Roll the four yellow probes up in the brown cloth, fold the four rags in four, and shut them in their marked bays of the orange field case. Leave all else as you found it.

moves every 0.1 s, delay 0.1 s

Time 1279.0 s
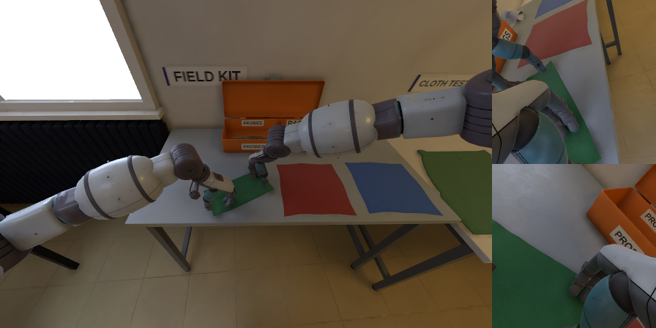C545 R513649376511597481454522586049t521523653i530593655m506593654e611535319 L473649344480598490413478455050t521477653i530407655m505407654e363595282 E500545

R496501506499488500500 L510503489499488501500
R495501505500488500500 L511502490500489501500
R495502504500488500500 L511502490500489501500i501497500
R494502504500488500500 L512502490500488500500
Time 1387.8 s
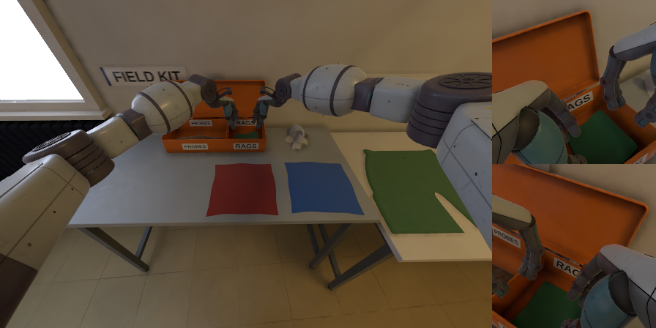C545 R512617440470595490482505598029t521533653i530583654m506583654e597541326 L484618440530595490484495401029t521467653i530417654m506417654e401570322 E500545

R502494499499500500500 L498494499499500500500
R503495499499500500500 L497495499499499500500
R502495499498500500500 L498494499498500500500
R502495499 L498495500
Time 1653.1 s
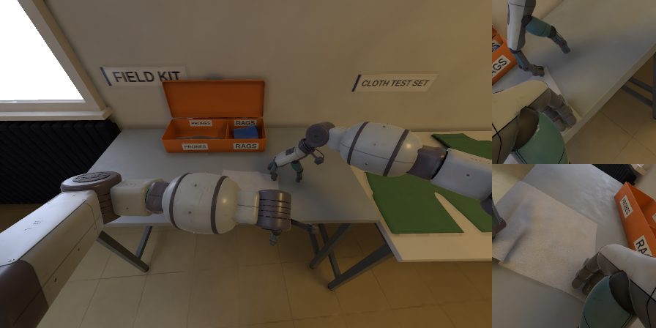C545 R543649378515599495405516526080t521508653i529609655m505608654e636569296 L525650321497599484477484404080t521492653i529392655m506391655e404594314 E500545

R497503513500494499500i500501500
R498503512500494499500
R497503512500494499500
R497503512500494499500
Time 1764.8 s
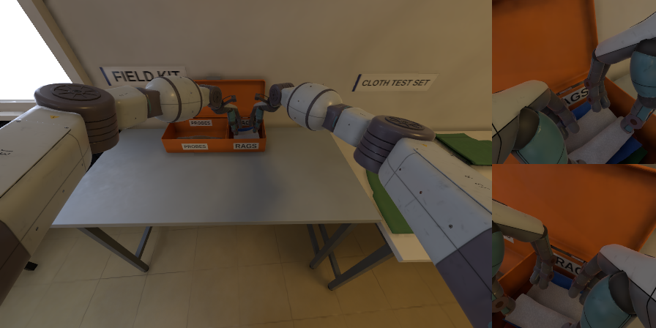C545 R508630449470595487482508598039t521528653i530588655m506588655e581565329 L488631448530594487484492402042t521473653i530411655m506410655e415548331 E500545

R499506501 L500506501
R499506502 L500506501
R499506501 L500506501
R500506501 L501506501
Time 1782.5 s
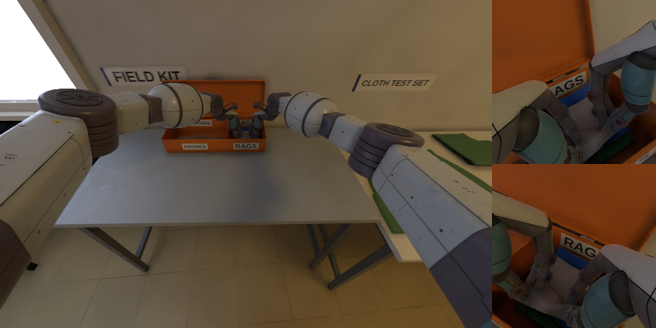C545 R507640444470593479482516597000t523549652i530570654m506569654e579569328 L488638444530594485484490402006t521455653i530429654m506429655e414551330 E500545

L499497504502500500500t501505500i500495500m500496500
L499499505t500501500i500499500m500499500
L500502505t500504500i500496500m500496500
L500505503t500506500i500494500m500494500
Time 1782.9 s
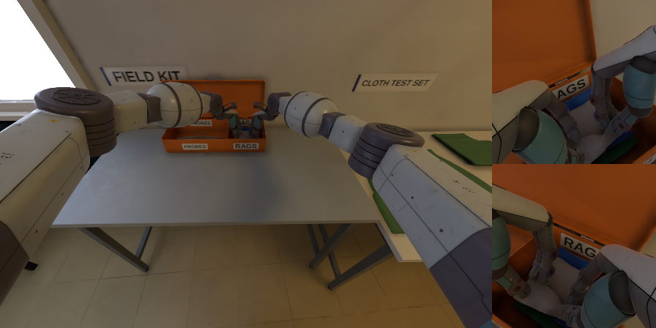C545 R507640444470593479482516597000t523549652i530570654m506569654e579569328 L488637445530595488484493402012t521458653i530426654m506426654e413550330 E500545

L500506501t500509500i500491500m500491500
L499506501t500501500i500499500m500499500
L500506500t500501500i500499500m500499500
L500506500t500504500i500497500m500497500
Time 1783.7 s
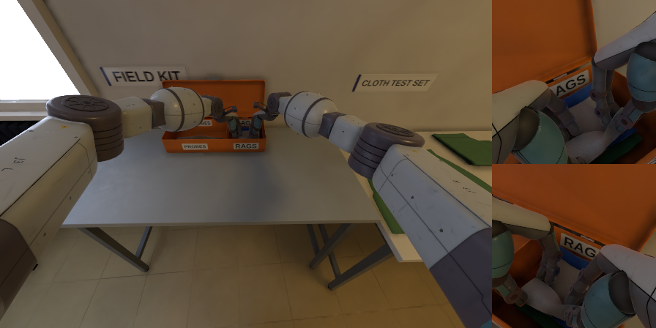C545 R507640444470593479482516597000t523549652i530570654m506569654e579569328 L488641446530595488483492402037t521471653i530413654m506413654e416554330 E500545

L500500500
hold
Lt500499500m500501500
Lt500497500i500501500
L500500499t501492499i500504499m500502499
Lt501487498i500508499m500504499
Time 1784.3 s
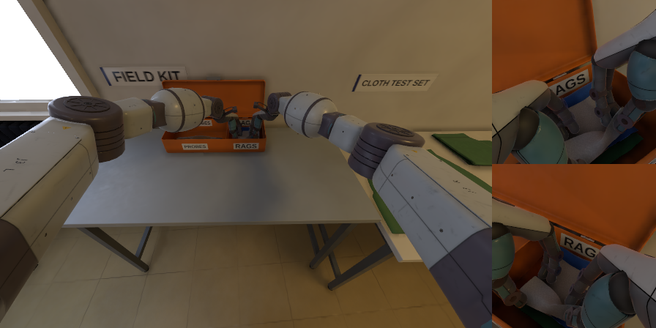C545 R507640444470593479482516597000t523549652i530570654m506569654e579569328 L488642446530595488484493402040t521472653i530411654m506412654e416554330 E500545

hold
Lt500496499i500503500
Lm500502500
Lt499503501
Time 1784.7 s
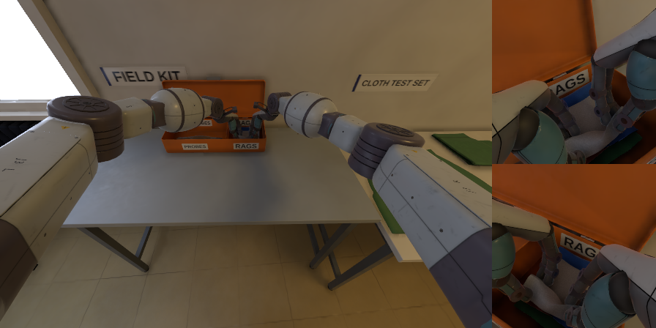C545 R507640444470593479482516597000t523549652i530570654m506569654e579569328 L488642446530595488484493402023t522461651i530418654m506416654e415554330 E500545

L500501499t500500501i500501500m500502500
Lt500499500i500502500
L500500498t500494499i500504500m500503500
Lt500493498i500505499m500503500
Lt501489497i500507498m500505499
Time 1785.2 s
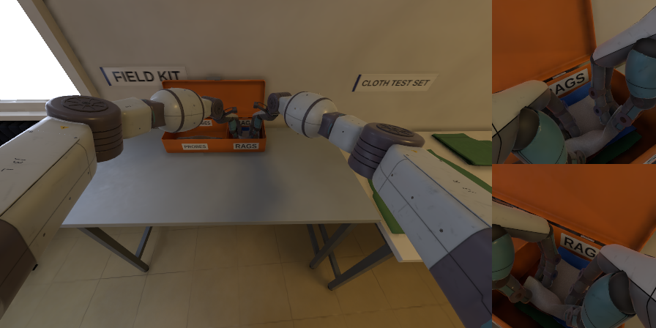C545 R507640444470593479482516597000t523549652i530570654m506569654e579569328 L488642445530595488483493402018t522459652i530421654m506419654e415554330 E500545

L500500499t501490497i500507498m500505499
Lt501488497i500508498m500505499
L500500499m500504499
L500500499t500495499
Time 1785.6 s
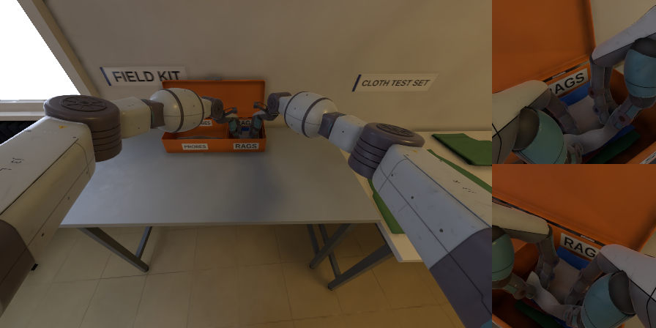C545 R507640444470593479482516597000t523549652i530570654m506569654e579569328 L488642445530595488483493402002t523449649i530428652m506425652e414554330 E500545

Lm500502500
Lt500498500i500503500
L500500499i500504500
Lt501493498i500507499m500503500
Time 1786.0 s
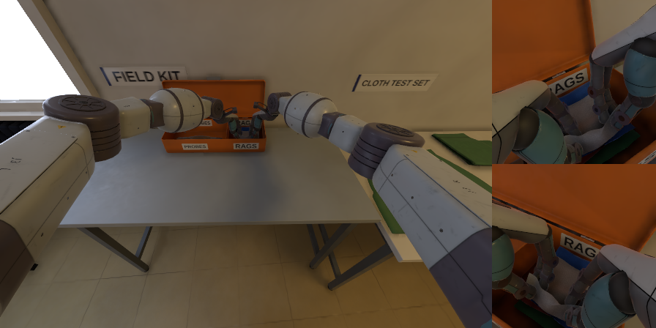C545 R507640444470593479482516597000t523549652i530570654m506569654e579569328 L488642445530595488484493402001t523449650i530428653m506426653e414554330 E500545

L500500499t500494498i499506498
hold
L501501499t500493498m500503499
L501501499t501492497i500507498
Lt501487496i500510497m501504499
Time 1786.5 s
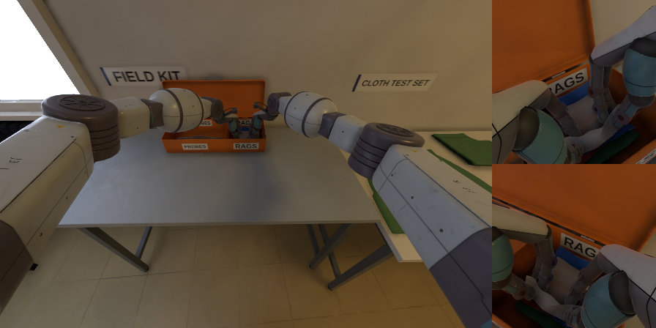C545 R507640444470593479482516597000t523549652i530570654m506569654e579569328 L488642444530595488484493402000t522449650i529429653m506428653e414553330 E500545

L500500499t501486495
Li500511496m500505498
L500500499t501485494i500512496
L500500499
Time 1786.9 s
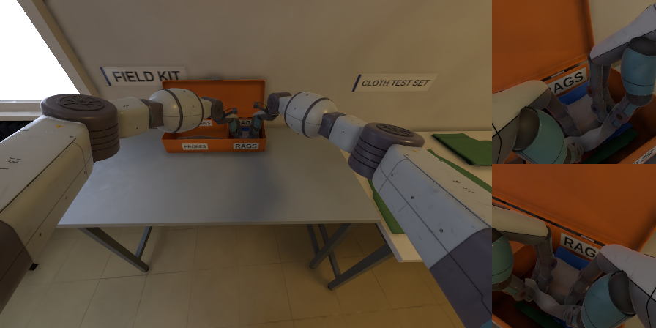C545 R507640444470593479482516597000t523549652i530570654m506569654e579569328 L488642444530595488483493402000t522449651i529429653m506429653e413553330 E500545

L500500499
L500500499m501505498
L500500499
hold
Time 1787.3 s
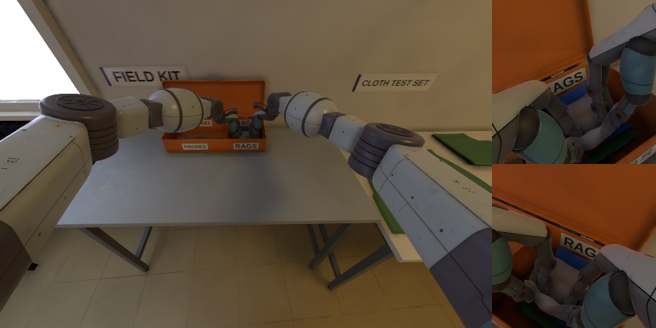C545 R507640444470593479482516597000t523549652i530570654m506569654e579569328 L488642444530595488483493402000t523449651i530429654m506429653e413553330 E500545

hold
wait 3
R500498500501500500500 L500498500
R500496500 L500496500501499500500
R500494501502500500500 L500494500502499500500
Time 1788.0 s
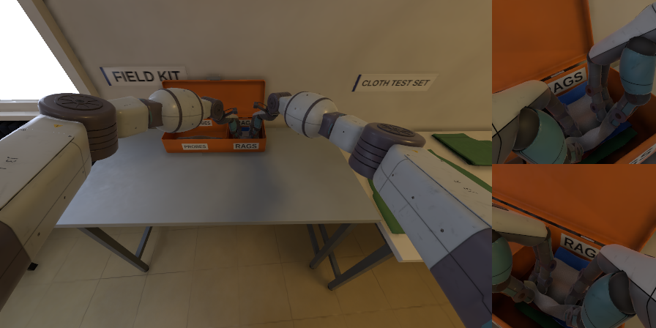C545 R507640444470593480482516597000t523549652i530570654m506569654e580569328 L488642443530595488484493402000t523449651i530429654m506429653e413553330 E500545

R500493501503500500500 L500494500502500500500
R500494500503500500500 L499495501503500500500
R500494500502500500500 L499494501503500500500e497491500
R500494501502500500500 L500494501502500500500
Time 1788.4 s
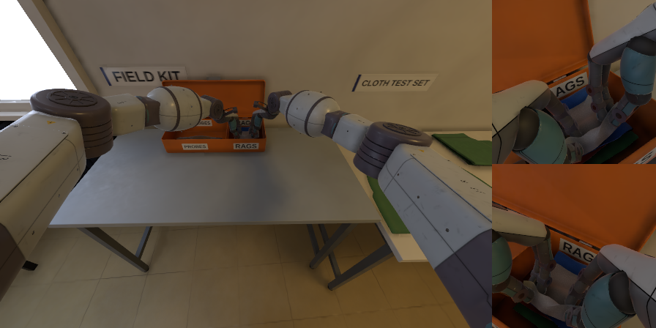C545 R507637444470594483482512598000t523549652i530570654m506569654e582568328 L488639444530595492484496401000t523449651i530429654m506429653e411551330 E500545

R500493501503500500500 L500493501502500500500
R501495501 L500495500502500500500
R500494501502500500500 L500495501503500500500
R500493501503500500500 L500494501503500500500
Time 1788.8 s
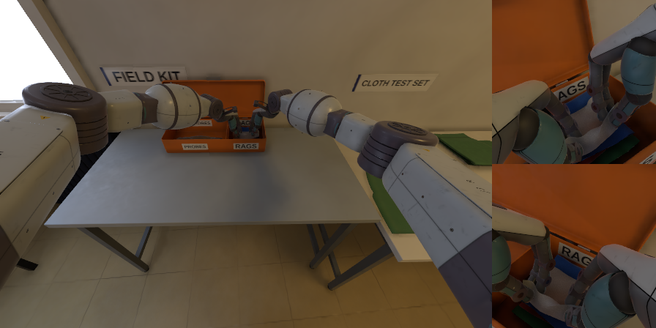C545 R508635445471594486482509598000t523549652i530570654m506569654e584567327 L488637444530595495484499401000t523449651i530429654m506430653e410548329 E500545

R500494501503500500500 L500494501503500500500
R500495501503500500500e507495499 L500493501503500500500
R500494501503500501500 L500494501503500500500
R501495501503500500500 L499495502503500500500
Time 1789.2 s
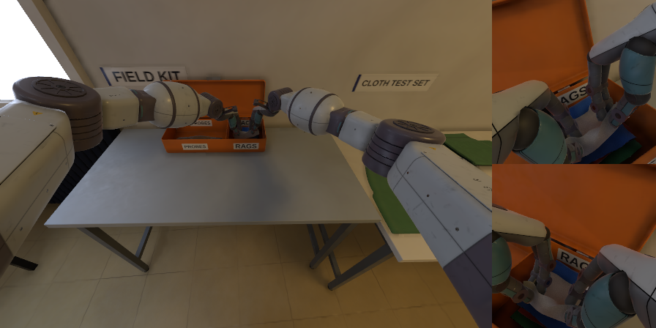C545 R507632446471595490482505598000t523549652i530570654m506569654e586565327 L488634445530596499484504401000t523449651i530429654m506430653e409545329 E500545

R500494502504500500500 L499495503504500500500
R499494502504500500500 L500494502504500500500
R500495502504500500500 L500495501504500500500e500490501
R500494502504500500500 L500494502503500500500e500491500
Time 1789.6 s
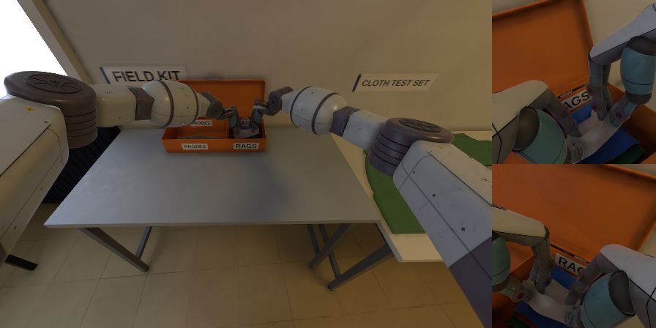C545 R507630446470595495482500598000t523549652i530570654m506569654e589564326 L488632446530595504484509402000t523449651i530429654m506430653e408543329 E500545

R501494502504500500500 L500495502503500500500e499495500
R501495502503500500500 L500495502504500500500e497498499
R499496502503500500500 L499495502504500500500e497499500
R499494502504500501500 L499494503504500500500
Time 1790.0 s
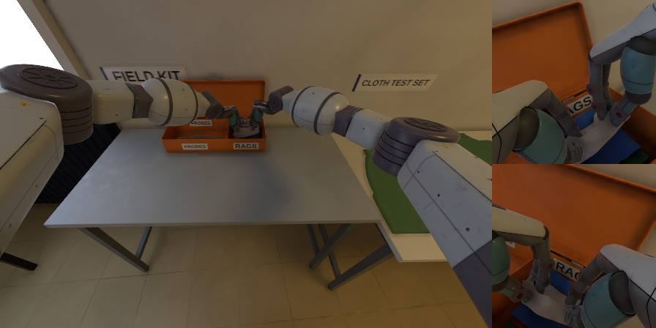C545 R508628448471596500482495598000t523549652i530570654m506569654e591564326 L488630447529595509484514402000t523449651i530429654m506430653e407540329 E500545

R500496501504500500500 L499495502504500500500
R501495502504500500500 L501495502504500500500
R500494502504500500500 L501494502504500500500e495503498
R500495502503500500500 L500496502503500500500e495505498
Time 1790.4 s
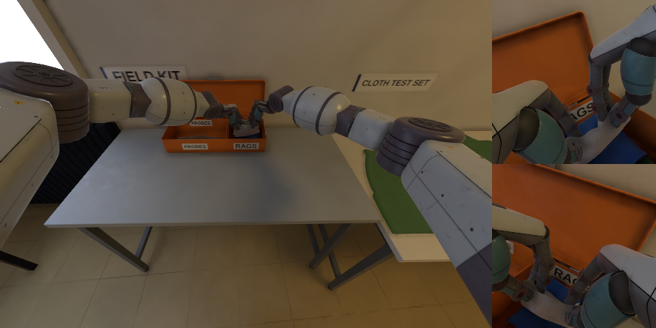C545 R507625449470595505482489598000t523550652i530570654m506569654e593563325 L488627448529595514484519403000t523449651i530429654m506430653e406539328 E500545

R500496502503500500500 L499496502503500500500
R499497501 L500496502
hold
L500499500501500500500
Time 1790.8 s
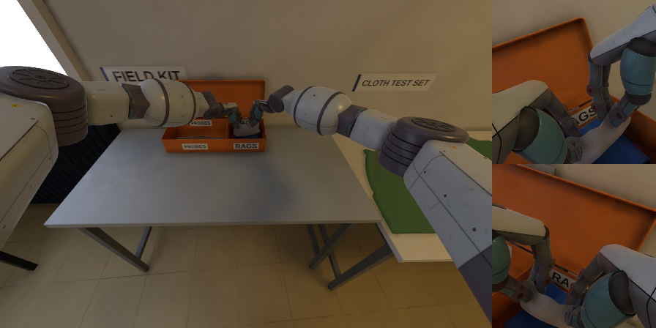C545 R507624449470595509482486597000t523550652i530570654m506569654e594563325 L488626449529594517484522404000t523449651i530429654m506430653e404540328 E500545

hold
hold
R500500500
R500499501501500500500 L500500501
R501498502 L500498502501500500500
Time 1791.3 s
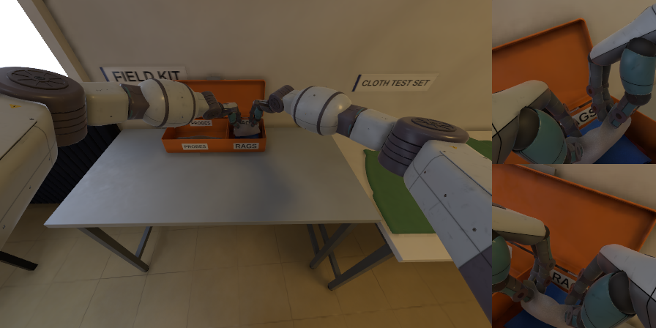C545 R507624449470595509482486597000t523550652i530570654m506569654e594563325 L488626449529594518484523404000t523449651i530429654m506430653e404541327 E500545

R500496502502500500500 L500496502502500500500
R500495502502500500500 L500495503502500500500
R500495502503500500500 L500495503502500500500
R500495503503500500500 L501495503503500500500
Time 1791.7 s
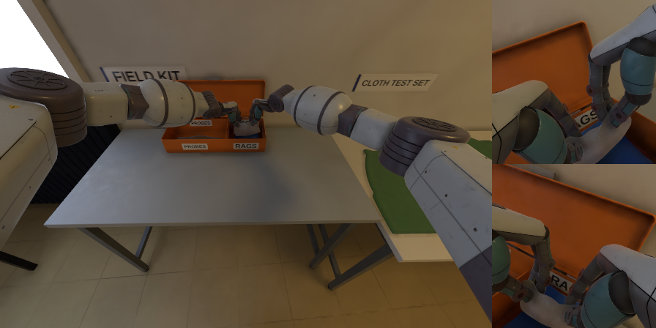C545 R507623450470595511482483597000t523550652i530570654m506569654e594563325 L488625450529594519484525404000t523449651i530429654m506430653e404541327 E500545

R500496503503500500500 L500496503503500500500
R499495504502500500500 L500496503503500500500
R500495504503500500500 L500495503503500500500
R500495503 L500495503503500500500
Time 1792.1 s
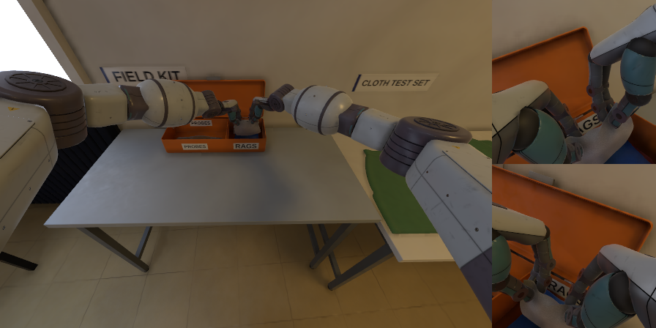C545 R507621452470594514482480596000t523550652i530570654m506569654e595563325 L488622451529593523484528405000t523449651i530429654m506430653e403542327 E500545

R501496502503500500500e502496500 L500495503503500500500
R500495503503500500500 L501495503
R500495503503500500500 L500495503503500500500
R499496503502500500500 L500496504503500500500
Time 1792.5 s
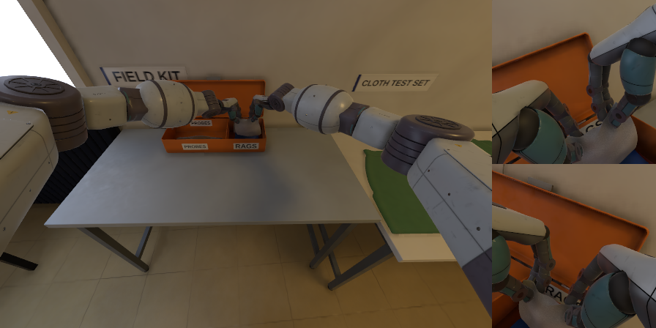C545 R508619453470594518482476595000t523550652i530570654m506569654e595562325 L488621453529592526484532407000t523449651i530429654m506430653e402543327 E500545

R500495503502500500500 L499496504503500499500
R499494504503499500500 L500494504
R500495503503500500500 L500495503502500500500
R500496503502500500500 L501495503503500500500
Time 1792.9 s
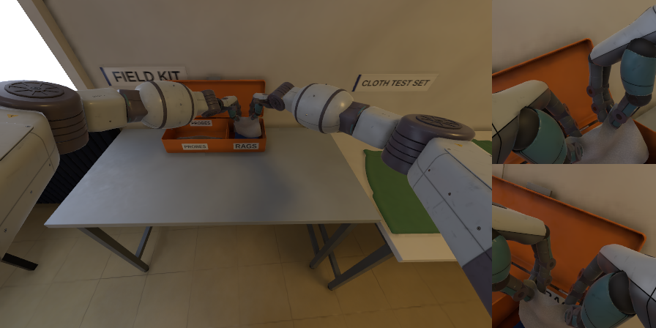C545 R507617455470593521482473594000t523550652i530570654m506569654e595561325 L488619454530591529484535408000t523449651i530429654m506430653e401545326 E500545

R501496503502500500500 L500496503503500500500
R500496504502500500500 L499496504502500500500
R499495504503500500500 L499495504502500500500
R500495504 L500496504502500500500
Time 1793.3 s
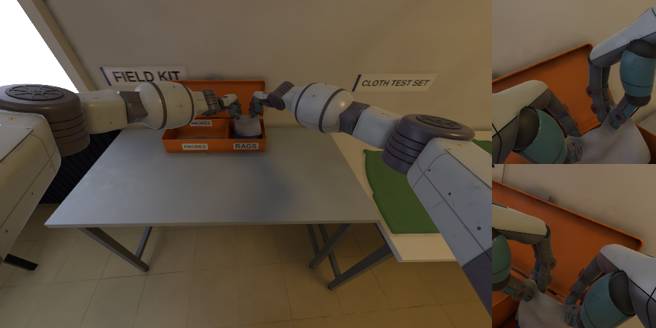C545 R507615456470592524482470594000t523550652i530570654m506569654e595561325 L488617456529590532484538409000t523449651i530429654m506430653e401547326 E500545

R500496503502500500500 L500496504503500500500
R500496504502500500500 L500495504
R500496504502500500500 L500496504502500500500
R500496504502500500500 L500496504502500500500
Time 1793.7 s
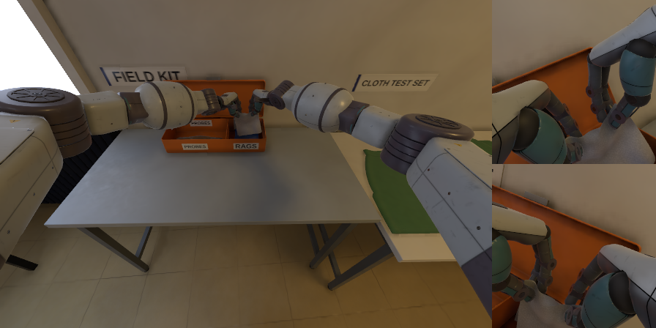C545 R507613458470592527482467593000t523550652i530570654m506569654e595561325 L488615457529589535484541410000t523449651i530429654m506430653e401548326 E500545

R500496504502500500500 L500497504502500500500
R500496504502500500500 L500496504502500500500
R500495504503500500500 L500495504503500500500
R500495504 L500495504
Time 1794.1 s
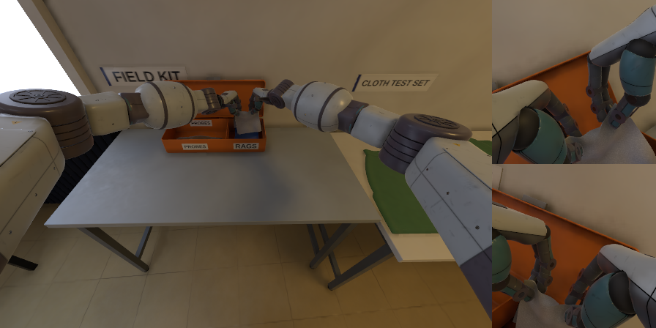C545 R507611460470591529482465592000t523550652i530570654m506569654e594561325 L488613459529588537484543411000t523449651i530429654m506430653e401549326 E500545

R500497504502500500500 L499496504502500500500
R500495504502500500500 L500495505502500500500
R500497504502500500500 L500497504502500500500
R500496504502500500500 L501496504502500500500
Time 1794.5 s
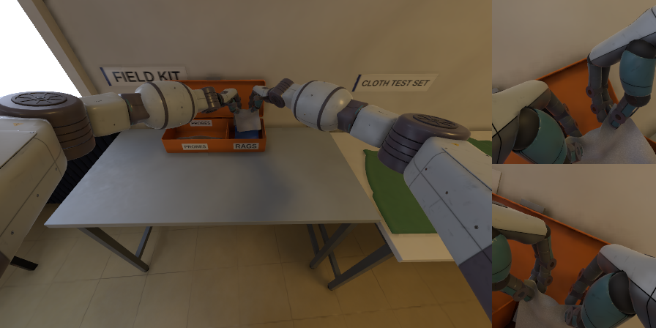C545 R507609462470590532482461590000t523550652i530570654m506569654e593561325 L488611461529587540484546413000t523449651i530429654m506430653e402550326 E500545

R500496504502500500500 L500496504502500500500
R501496504502500500500 L500496504502500500500
R500496504502500500500 L499496504503500500500
R500496504502500500500 L500496503
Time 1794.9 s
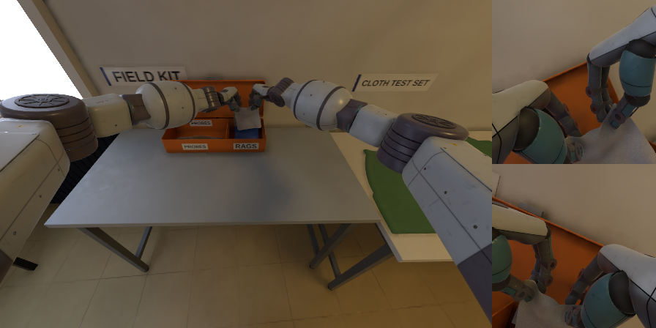C545 R507608463470589535482459589000t523550652i530570654m506569654e593561326 L488610463529586543484548414000t523449651i530429654m506430653e402552326 E500545

L500498502
R500499501501500500500
hold
L500500500
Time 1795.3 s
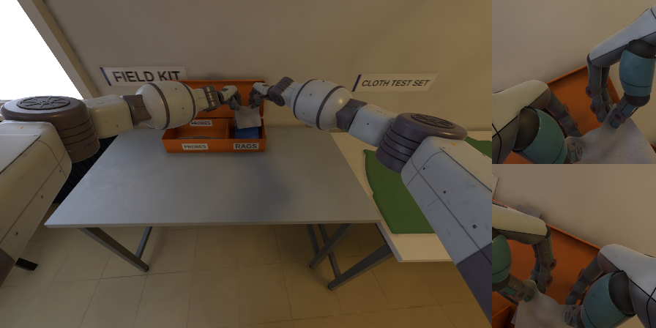C545 R507607464470588536482457589000t523550652i530570654m506569654e592562326 L488609464529585544484549415000t523449651i530429654m506430653e402552326 E500545

hold
hold
hold
hold
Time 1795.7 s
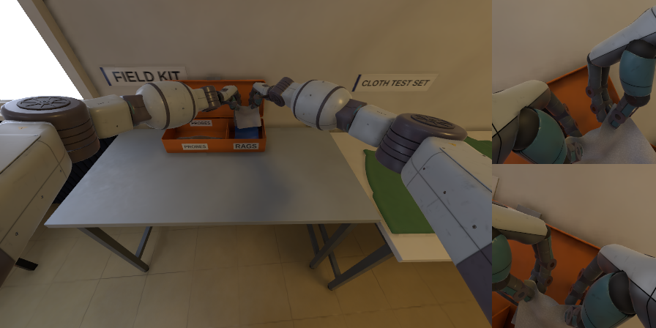C545 R507607464470588536482457589000t523550652i530570654m506569654e592562326 L488609464529585544484550415000t523449651i530429654m506430653e402552326 E500545

hold
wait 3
R500499500 L500499500e499497500
R500496498e504496500 L500496498e497495500
R500492495e507495498 L500492495e495493499
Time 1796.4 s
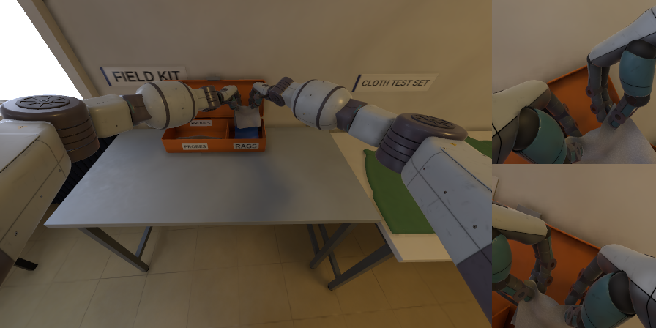C545 R507606464470588536482457589000t523550652i530570654m506569654e593561325 L488608463529585544484550415000t523449651i530429654m506430653e402551326 E500545

R501484491501501500500e511494496 L500485491e491489497
R500480486 L500480487499500500500
R500480478 L500480479
R500482472 L500481473498500500500
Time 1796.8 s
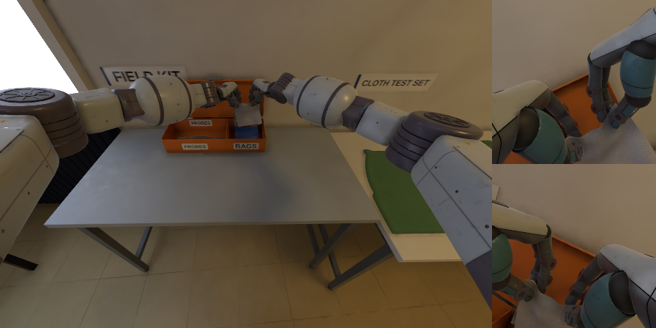C545 R507600460470588537483457588000t523550652i530570654m506569654e597560324 L488602460529585543484549414000t523449651i530429654m506430653e399548325 E500545

R500487468498500500500 L499487468498500500500
R500491466e525496489 L500490466497501500500e476490488
R500493465497499500500 L501494464497501500500e477491488
R500493464497499500500 L501492464497500500500e479491488
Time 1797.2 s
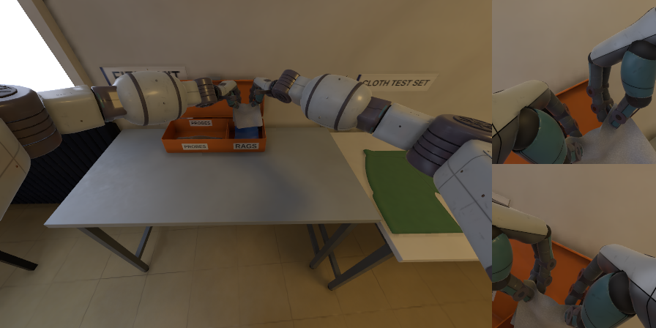C545 R508595445471588536483458589000t523550652i530570654m506569654e609559319 L488597445529586541484547413000t523449651i530429654m506430653e387543319 E500545

R500493464 L501494464e479494487
R500496464498500500500 L500495464e479496487
R499500463 L500499463
R499501463499499500500 L500500464
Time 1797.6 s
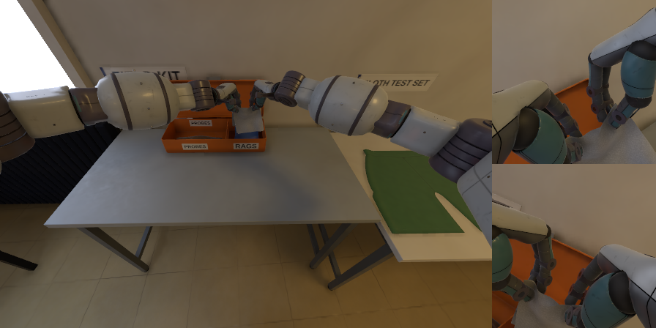C545 R508593432470589535483459590000t523550652i530570654m506569654e616558315 L488595432529587540484546412000t523449651i530429654m506430653e380542315 E500545

R500501463500499500500 L501501464500501500500
R500502463e518505485 L501502464501501500500e483505487
R499502463501500500500e517504486 L500502464e484504487
R499503463e516504486 L500502463501500500500e485504487
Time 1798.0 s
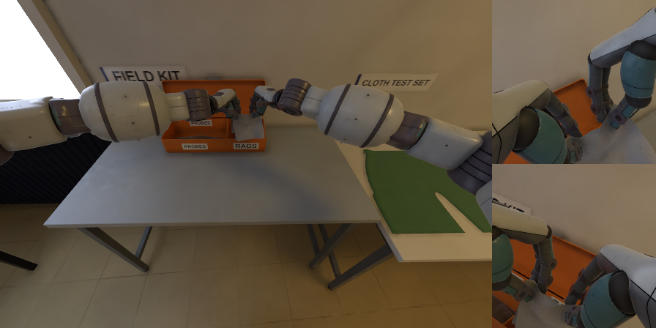C545 R508593417470589535483459589000t523550652i530570654m506569654e624562308 L488595417529586541484547413000t523449651i530429654m506430653e372545309 E500545

R499505463501499500500e515507485 L500504463501500500500e485507487
R500505464502499500500e515508485 L500504464502500500500e486509487
R500508464503500500500e514511484 L501507464503500500500e487512487
R500510464504500500500e513513484 L501510464504500500500e487515487
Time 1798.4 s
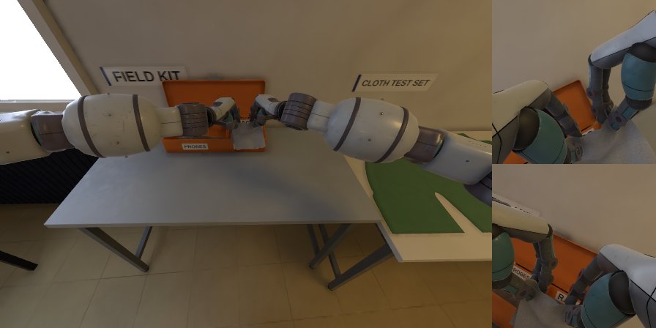C545 R508594402470587538483456588000t523550652i530570654m506569654e630564302 L488596402529585543484549414000t523449651i530429654m506430653e366548304 E500545

R500510464505500500500e512514483 L501509464505501500500e488516487
R500511464505499500500e512515483 L500512464505501500500e490517486
R499510464505499500500e511515483 L501511465505500500500e490517487
R499511464505500500500e509515483 L500511465505500500500i499512495e492517488
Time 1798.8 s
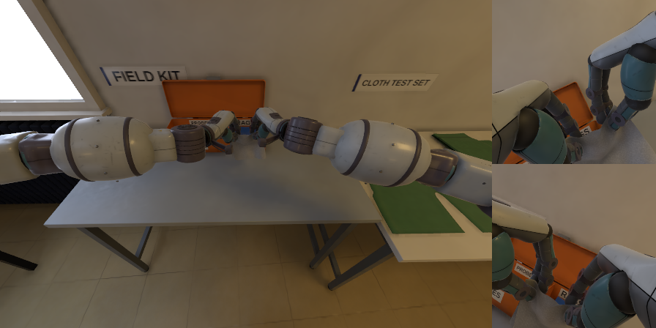C545 R508598388470584544483449584000t523550652i530570654m506569654e636570295 L488600387530582549484555418000t523448651i530429654m506430653e361554298 E500545

R500513464505500499500e508516484 L501511464505500500500e492517488
R500511465505500499500e508515483 L500511464506500500500e493517488
R500512464506500500500e508517482 L500512465507500500500e494519487
R499512464508500500500e507519480 L501512465508500500500e495521487
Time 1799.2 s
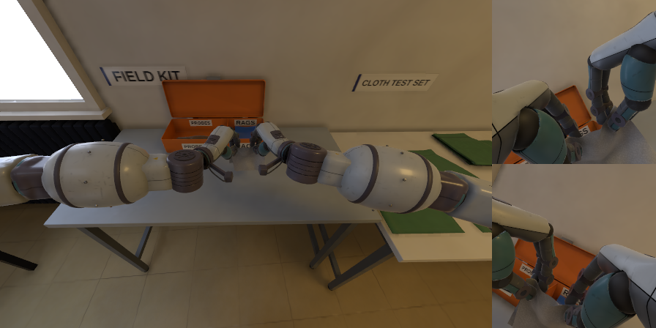C545 R508602373470581551483443580000t523550652i530570654m506569654e639576288 L488605373529578556484561423000t522448651i529429654m506430653e357561293 E500545

R500515464510500500500e507522479 L501514464510500500500e496524487
R499514465511500500500e505524478 L501514464511500501500
R500516464512500500500e505525476 L500516465512500501500
R500515464513500500500e504524475 L500514466513500500500
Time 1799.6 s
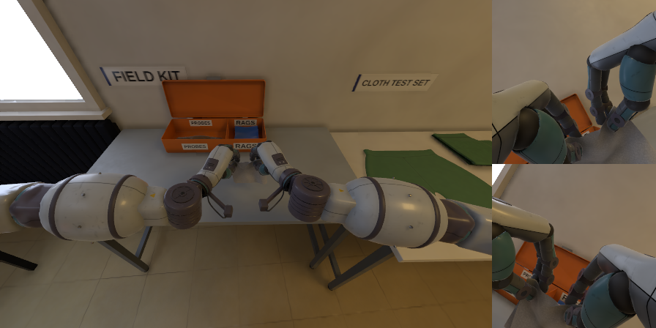C545 R508607359470573562483432571000t523550652i530570654m506569654e642585280 L489609359529569566483572432000t522448651i529429654m506430653e355570288 E500545

R500516464512500500500i499485494 L500516464513500500500
R499515464512500500500 L501515465513500500500
R499515464512499500500 L501514465512500500500e502527486
R499514464512499499500e501519477 L501514465512500500500e503524488
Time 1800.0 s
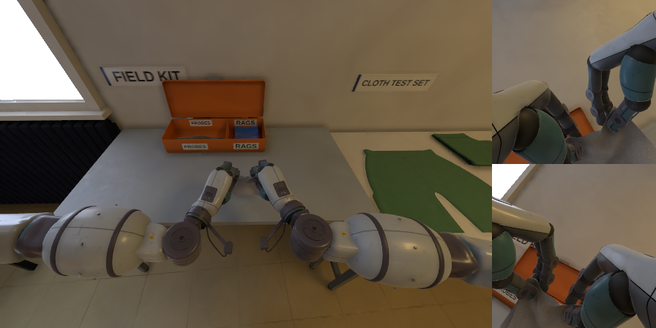C545 R508612345470561574483421559000t523550652i530570654m506569654e644595270 L489615344529556577483583446000t522448650i529429654m506430653e355581281 E500545

R500512465512500500500e501517479 L501512465512500500500e503522488
R500511464512500500500e500516479 L500512465511500500500e503522487
R500512464511500500500e500515479 L500511465511500500500e504521487
R500512465510500500500e499514480 L500511465510500500500e505520488
